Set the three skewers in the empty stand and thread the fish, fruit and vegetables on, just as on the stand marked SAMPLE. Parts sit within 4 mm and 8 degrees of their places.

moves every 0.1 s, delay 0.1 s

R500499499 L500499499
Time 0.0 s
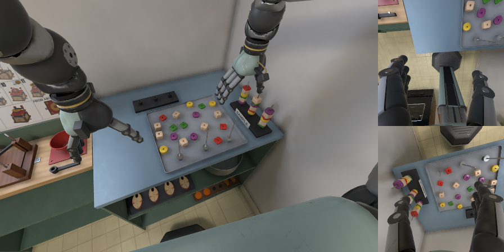C553 R541591354499600500403500477126t500425645i523574647m500574647r477574647e594504303 L444590301500600500597500524126t500576645i523426647m500426647r477426647e385499258 E487551

B500505503
B500516511
B500531521
B500544529
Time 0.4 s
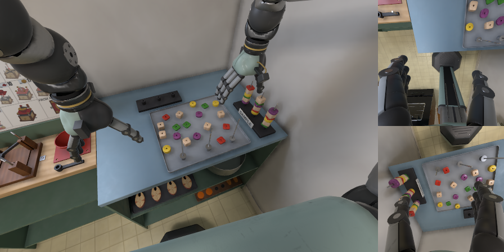C553 R540591354499600500403499477126t500425645i523574647m500574647r477574647e593504303 L443590301500600500597501524126t500576645i523426647m500426647r477426647e384499259 E487551

B500553535
B499555537
B499551534
R506500498 B500542528
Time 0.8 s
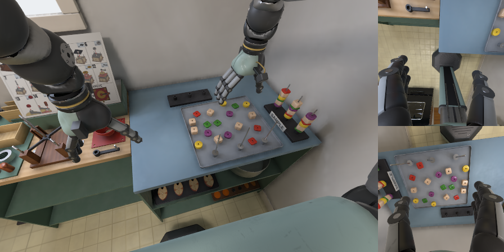C553 R541591354500600500403500476126t500425645i523574647m500574647r477574647e599504303 L444591300501600500597499524126t500576645i523426647m500426647r477426647e390499259 E487551

B500529520
B500512509
hold
hold
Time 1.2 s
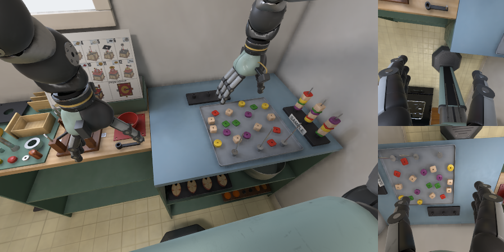C553 R542591354500600500403500477126t500425645i523574647m500574647r477574647e596504304 L445590301501600500597499524126t500576645i523426647m500426647r477426647e387499259 E487551

hold
hold
hold
hold
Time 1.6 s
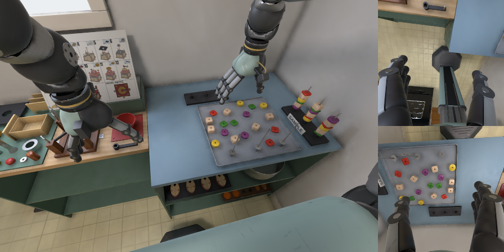C553 R540591354499600500403499477126t500425645i523574647m500574647r477574647e593504303 L444590301500600500597500524126t500576645i523426647m500426647r477426647e385499258 E487551

hold
hold
hold
R500495499e498496502 L500495499e500497501
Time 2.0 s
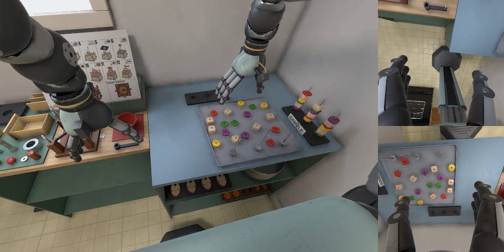C553 R541591354499600500403500477126t500425645i523574647m500574647r477574647e594504304 L444590301500600500597500524126t500576645i523426647m500426647r477426647e385499258 E487551

R499487498e498488502 L499488498e500489501
R499480498e498481502 L499481498e500482501
R499478498e498479502 L499479498e501479502
R500482498e498482502 L500482499e501482502
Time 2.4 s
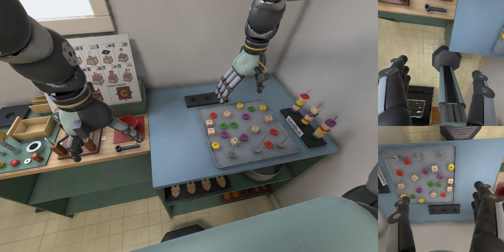C553 R541591354499600500403500477126t500425645i523574647m500574647r477574647e594505303 L444590301500600500597500524126t500576645i523426647m500426647r477426647e385500258 E487551

R500489499e498489502 L500488499e501489502
L500496499
hold
hold
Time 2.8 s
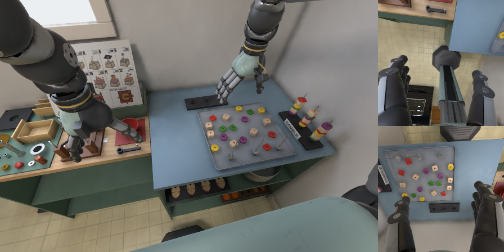C553 R540591354499600500403500477126t500425645i523574647m500574647r477574647e594504304 L444590301500600500597500524126t500576645i523426647m500426647r477426647e385499258 E487551

hold
R500498498
E492496
E469484
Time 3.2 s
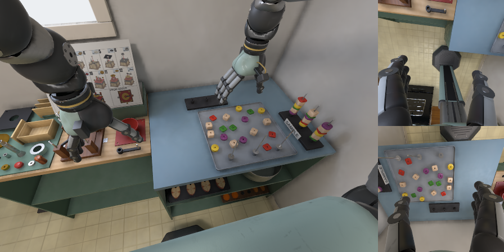C553 R540591354499600500403500476126t500425645i523574647m500574647r477574647e593504304 L443590300500600500597500524126t500576645i523426647m500426647r477426647e385499257 E486551

E443470
E430463
E439468
hold
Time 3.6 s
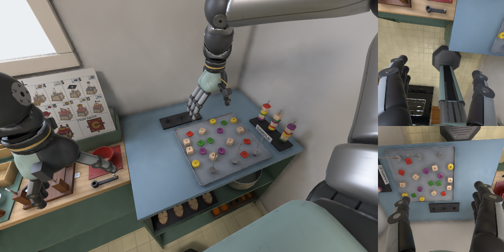C546 R511594359499600500411500455126t500425645i523574647m500574647r477574647e574507322 L428593286500600500589500545126t500576645i523426647m500426647r477426647e381502231 E473544

hold
hold
hold
hold
hold
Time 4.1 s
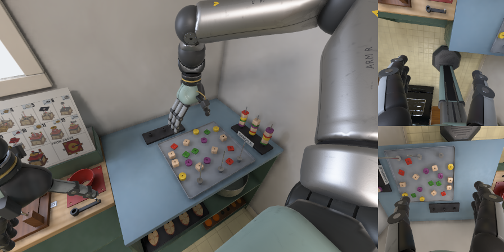C543 R498595360499600500415500447126t500425645i523574647m500574647r477574647e565508328 L423594279500600500585500553126t500576645i523426647m500426647r477426647e381503220 E468542

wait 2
R502499499
R504498501501500500500
R506496503
R508495505502499500500
R511494507503499500500
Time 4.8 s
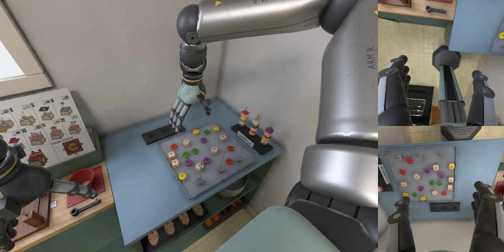C543 R500594361499600501415500447126t500425645i523574647m500574647r477574647e566508328 L423594279500600500585500553126t500576645i523426647m500426647r477426647e381503220 E468542

R514492508503499500500e506495494
R517492509503498500500e507493492
R519491510503498500500e509494492
R521490511504498500500e511496492
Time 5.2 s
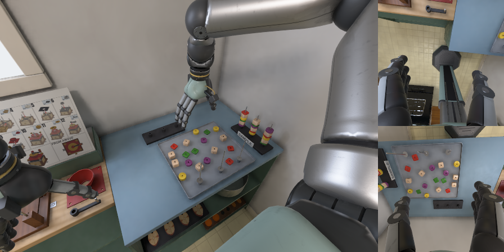C543 R507591366499600506417502445126t500425645i523574647m500574647r477574647e572506324 L423594279500600500585500553126t500576645i523426647m500426647r477426647e381503220 E468542

R524489512504498500500e513496491
R526489511504498499500e514496490
R529488511505498499500e515497489
R531488511505497499500e517497487
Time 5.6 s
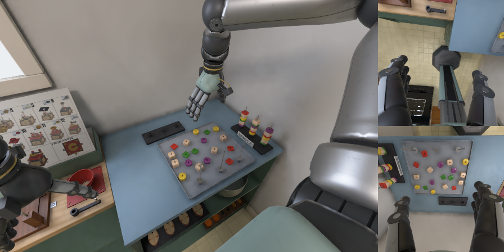C543 R518587371499599511418506443126t500425645i523574647m500574647r477574647e579504319 L423594279500600500585500553126t500576645i523426647m500426647r477426647e381503220 E468542

R533489511504497500500e518498487
R535490510504497500500e519499486
R537491509504496500500e521501485
R537492507504495499500e521503485
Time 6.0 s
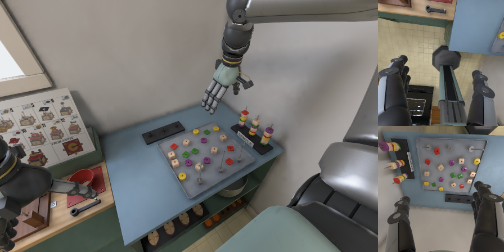C543 R533583377498598517421509439126t500425645i523574647m500574647r477574647e589504312 L423594279500600500585500553126t500576645i523426647m500426647r477426647e380503220 E468542

R537494505504495499500e521505485
R537497503503495500500e522507485
R537499502503495500500e522508485
R536502501503494500500e521510486
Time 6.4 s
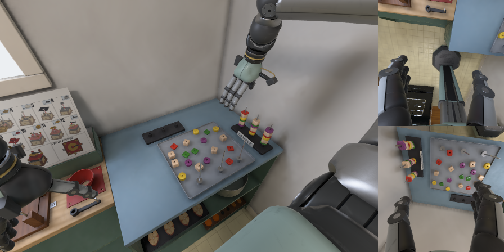C543 R549581380496597522426512433126t500425645i523574647m500574647r477574647e600508305 L423594279500600500585500553126t500576645i523426647m500426647r477426647e380503220 E468542

R534505499502493500500e521513486
R531507497502492500500e520516487
R528510496502491500500e520518488
R526514496502490500500
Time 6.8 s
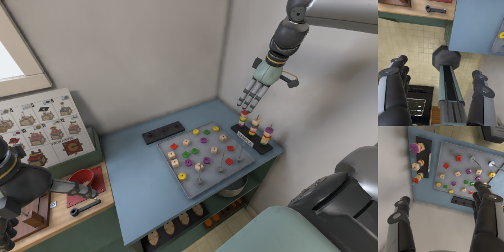C543 R562584380493597524433513427126t500425645i523574647m500574647r477574647e607513300 L423594279500600500585500553126t500576645i523426647m500426647r477426647e380503220 E468542

R522517496502489501500
R517519495501488501500e516524494
R512521495501487501500e514526497
R507523495502485501500e513527497
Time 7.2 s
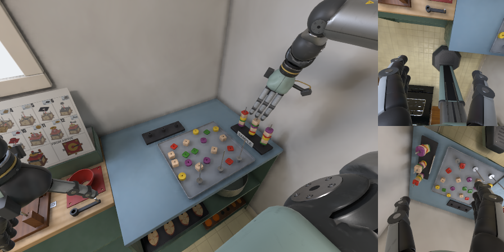C543 R572593379486596525449514415126t500425645i523574647m500574647r477574647e617526295 L423594279500600500585500553126t500576645i523426647m500426647r477426647e380503220 E468542

R503523495502484501500e510527500
R498523496502484500500e508528503
R493524497502483500500e506527505
R489524497503481500500e504527506
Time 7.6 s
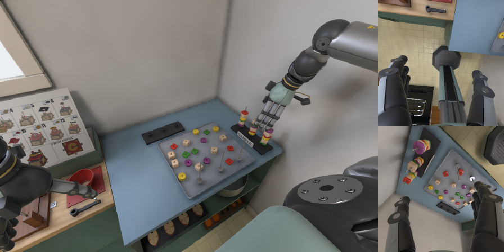C543 R572604378479595523471517406126t500425645i523574647m500574647r477574647e621538295 L423594279500600500585500553126t500576645i523426647m500426647r477426647e380503220 E468542

R485522498503480500500e502528509
R482520499503480500500e499525512
R480518500504479499500e497522513
R478516500505479499500e496521513
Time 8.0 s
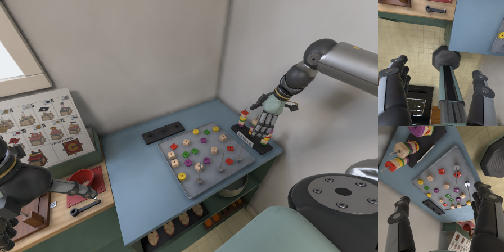C543 R567613378472594521497521402126t500425645i523574647m500574647r477574647e621546298 L423594279500600500585500553126t500576645i523426647m500426647r477426647e380503220 E468542

R476513500505478498500e494517515
R475511501506478498500e492514517
R475510501506478498500e491512516
R474506502507478497500e490508518
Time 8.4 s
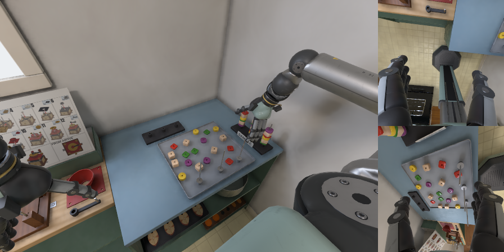C543 R556620378469593518530528409126t500425645i523574647m500574647r477574647e619554304 L423594279500600500585500553126t500576645i523426647m500426647r477426647e380503220 E468542

R476505502507478496500e489506517
R477502503508478496500
R479501503508479495500
R481499503508479494500e488502516
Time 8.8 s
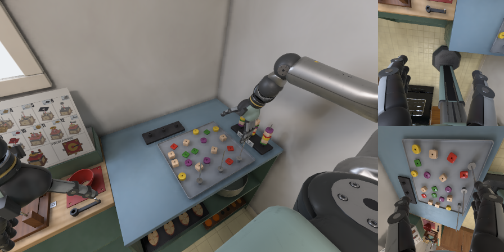C543 R545622380468593517563535431126t500425645i523574647m500574647r477574647e614557312 L423594279500600500585500553126t500576645i523426647m500426647r477426647e380503220 E468542

R485498504508480492500e488496515 Le500500502
R488497505508480491500e488494514
R489494507510477489500e487491514
R492493507510478489500e487490513
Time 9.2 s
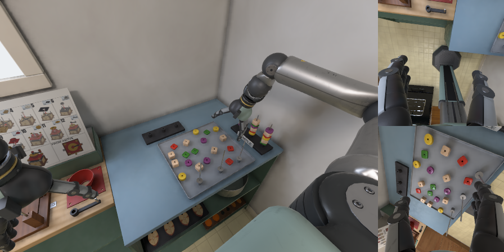C543 R539622382472594519581534452126t500425645i523574647m500574647r477574647e610556316 L423594279500600500585500553126t500576645i523426647m500426647r477426647e380503220 E468542

R494493507508482490500e489490511
R497493506507484490500e490488509
R498491506507485491500e491489508
R499490506507486491500e493490506
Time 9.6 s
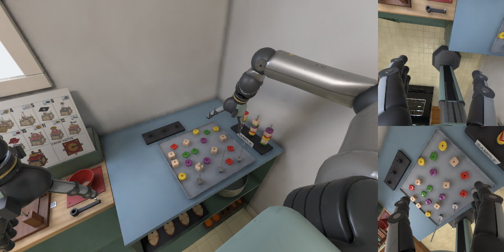C543 R537620386481595524596523483126t500425645i523574647m500574647r477574647e606552321 L423594279500600500585500553126t500576645i523426647m500426647r477426647e380503220 E468542

R501491506507487491500e492490506
R502490506506488491500e493489505
R502490505505489492500e492488505
R502490505505491492500e493488504
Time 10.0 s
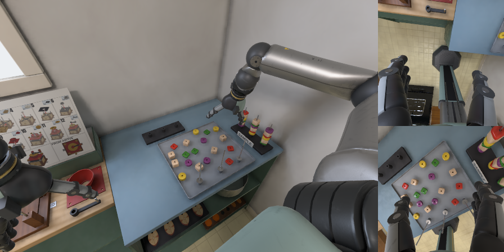C543 R538615390489594531599509507126t500425645i523574647m500574647r477574647e603546323 L423594279500600500585500553126t500576645i523426647m500426647r477426647e380503220 E468542

R503491504504492493500
R503492504503493494500
R503492503503494494500
R503493502503495495500e495490502
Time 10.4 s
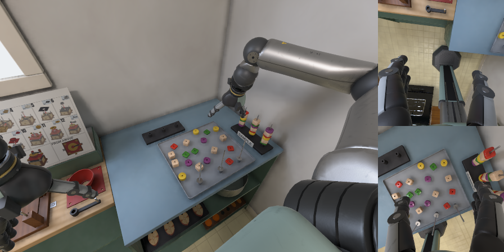C543 R539612392494594535598499518126t500425645i523574647m500574647r477574647e602544324 L423594279500600500585500553126t500576645i523426647m500426647r477426647e380503220 E468542

R502494502502496496500
R502494501502497497500
R501496500501498498500
R501498499501499499500
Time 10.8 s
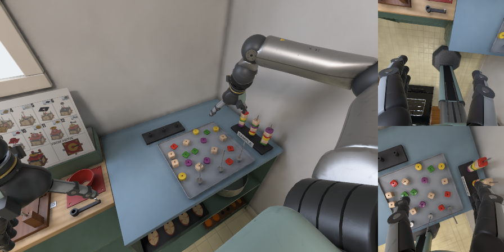C543 R541610394498592538597492525126t500425645i523574647m500574647r477574647e601541324 L423594279500600500585500553126t500576645i523426647m500426647r477426647e380503220 E468542

hold
hold
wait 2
R499498498
R498497497
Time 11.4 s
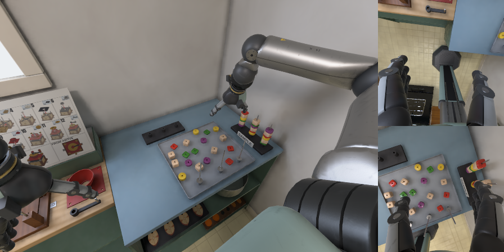C543 R541610394498592539596491525126t500425645i523574647m500574647r477574647e601541324 L423594279500600500585500553126t500576645i523426647m500426647r477426647e380503220 E468542

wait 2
R500499498
hold
L500499498
R500494498e498493501 L500495498e501495501
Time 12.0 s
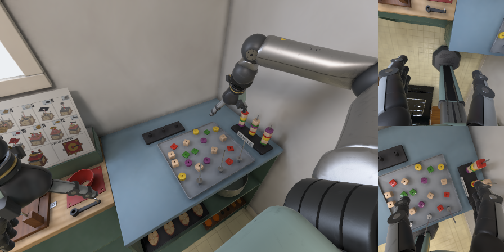C543 R541609394498592539596491525126t500425645i523574647m500574647r477574647e601541324 L423594279500600500585500553126t500576645i523426647m500426647r477426647e380503220 E468542

R500486498e498485501 L500487498e501487501
R499479498e498480501 L500480498e500482502
R499478498e498478502 L500479498e500480502
R500482498e498480502 L499483498e500482502
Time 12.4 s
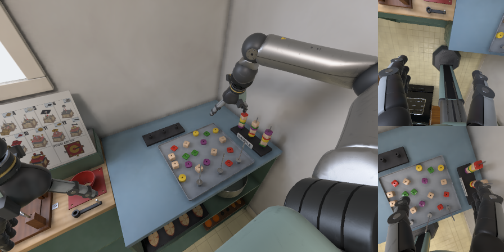C543 R540609394498592539596491525126t500425645i523574647m500574647r477574647e601539324 L423594279500600500585500553126t500576645i523426647m500426647r477426647e380502220 E468542

R500489498e498488501 L499490499e500490502
hold
hold
hold
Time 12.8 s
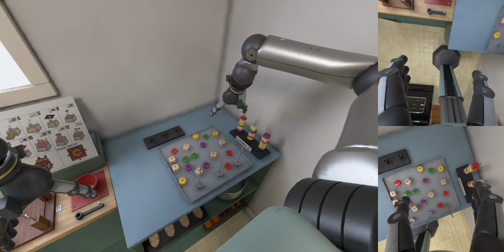C543 R541609394498592538596491525126t500425645i523574647m500574647r477574647e601541324 L423594279500600500585500553126t500576645i523426647m500426647r477426647e380503220 E468542

hold
R500499498
R502503495t500504500i500496500m500496500r500496500
R505508491499499500500t500507500i500493500m500493500r500493500
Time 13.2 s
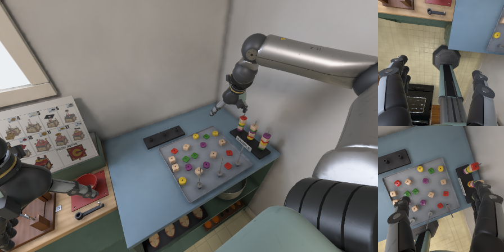C543 R541609393498592539596491525126t500425645i523573647m500573647r477573647e601541324 L423594279500600500585500553126t500576645i523426647m500426647r477426647e380503220 E468542

R511516485498498499500t500510500i500491500m500491500r500491500
R515523480498498499500t500510500i500490500m500490500r500490500
R518528475497497499500t500509500i500490500m500490500r500490500
R520532472496496499500t500507499i500489499m500489499r500489499
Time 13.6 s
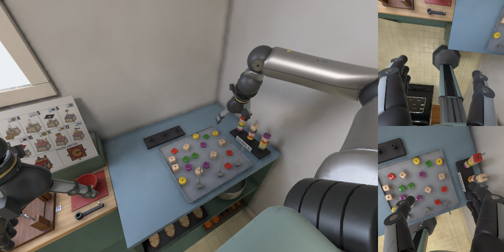C543 R547620385498594535595491529105t500437646i523560647m500560647r477560647e608549319 L423594279500600500585500553126t500576645i523426647m500426647r477426647e380503220 E468542

R521535470496495498500t500506499i500489499m500489499r500489499
R521535470496495498500t500506500i500489500m500489500r500489500
R520534471495495498500t500507499i500490500m500490500r500490500
R521535471495495498500t500508499i500489500m500489500r500489500e514514481
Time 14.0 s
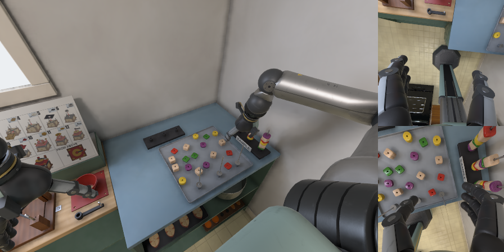C543 R556636373498596528593491537085t500444645i523547646m500547646r477547646e615560310 L423594279500600500585500553126t500576645i523426647m500426647r477426647e380503220 E468542

R519534474496496498500t500509500i500489500m500489500r500489500e512507482 Le500499503
R518535476497497498500t500510500i500488500m500488500r500488500e511505484
R514530481498497499500t500510500i500488500m500488500r500488500e507503488
R509523487t500510500i500488500m500488500r500488500e504500493
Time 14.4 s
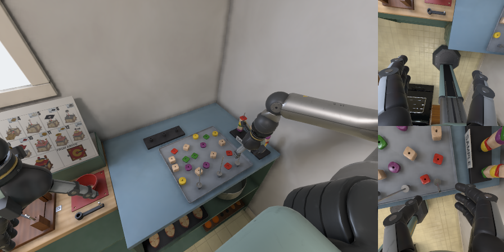C543 R563650364500597524590490542064t500453645i523535646m500535646r477535646e619562304 L423594279500600500585500553126t500576645i523426647m500426647r477426647e380503220 E468542

R504516493499499500500t500510500i500495500m500495500r500495500
R502511496t500510500i500496500m500496500r500496500
R500507498t500511500i500498500m500498500r500498500
R500504498t500501500i500499500m500499500r500499500
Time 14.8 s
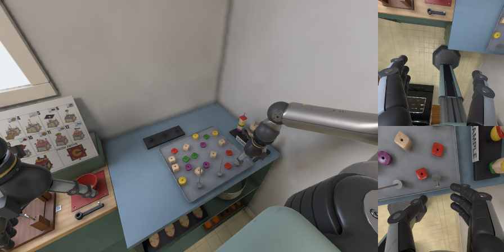C543 R565658361499597522590491543043t500466645i523526646m500526646r477526646e620562302 L423594279500600500585500553126t500576645i523426647m500426647r477426647e380503220 E468542

Rt500508498i500494499m500494499r500494499
Rt500502500i500499500m500499500r500499500
Rt500505500
R499499499t500502500
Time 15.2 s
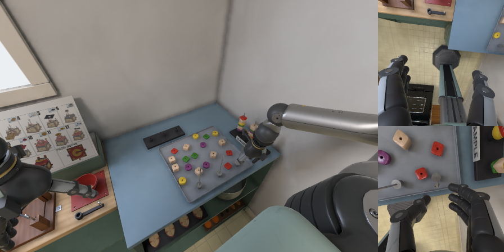C543 R565658361499597522590491543036t500470645i523524646m500524646r477524646e620562302 L423594279500600500585500553126t500576645i523426647m500426647r477426647e380503220 E468542

Rt500511498i500495499m500495499r500495499
Rt500501500i500501500m500501500r500501500
Rt500502500i500499500m500499500r500499500
Rt500498501i500503501m500503501r500503501
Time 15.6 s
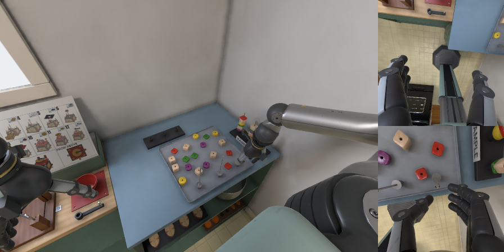C543 R565658361499597522590491543031t500474644i523523646m500523646r477523646e620562302 L423594279500600500585500553126t500576645i523426647m500426647r477426647e380503220 E468542

R500499499501500500500
R497500502503500501500
R494502506504500502500
R492503510507500504500
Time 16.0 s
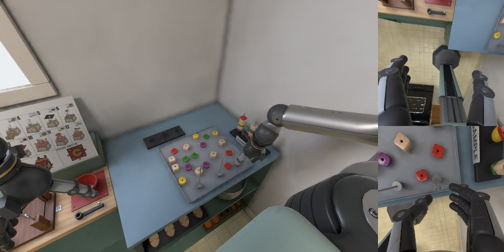C543 R564659363498597526590491543034t500473645i523525647m500525647r477525647e620562302 L423594279500600500585500553126t500576645i523426647m500426647r477426647e380503220 E468542

R492503512509500505500
R493502509508500504500
R494501506506500502500
R495501504504500502500
